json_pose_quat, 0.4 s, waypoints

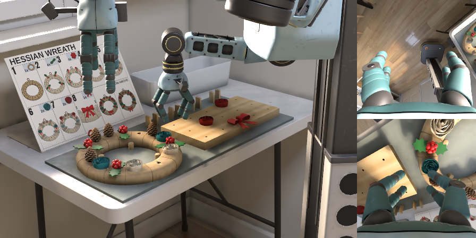R 282 -332 111, 1 1 -100, 94 34 2, 43, tips 19 -30 131, 19 30 131, -19 30 131, -19 -30 131. L 428 307 442, 0 0 -100, 0 -100 0, 112, tips 19 66 131, 19 -66 131, -19 -66 131, -19 66 131. Base. Camera 341 1298 754, -4 -93 -37, -100 5 -1
{"right": {"position": [0.282, -0.332, 0.111], "rotation": [0.004, 0.574, 0.819, 0.007], "gripper": 0.043, "thumb": [0.019, -0.030, 0.131], "index": [0.019, 0.030, 0.131], "middle": [-0.019, 0.030, 0.131], "ring": [-0.019, -0.030, 0.131]}, "left": {"position": [0.428, 0.307, 0.442], "rotation": [0.001, 1.000, 0.000, -0.001], "gripper": 0.112, "thumb": [0.019, 0.066, 0.131], "index": [0.019, -0.066, 0.131], "middle": [-0.019, -0.066, 0.131], "ring": [-0.019, 0.066, 0.131]}, "base": [0.000, 0.000, 0.000]}

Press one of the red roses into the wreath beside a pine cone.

{"right": {"position": [0.174, -0.434, 0.102], "rotation": [0.000, 0.686, 0.728, 0.001], "gripper": 0.046, "index": [0.019, 0.031, 0.131], "middle": [-0.019, 0.031, 0.131], "ring": [-0.019, -0.031, 0.131]}, "left": {"position": [0.427, 0.306, 0.443]}}
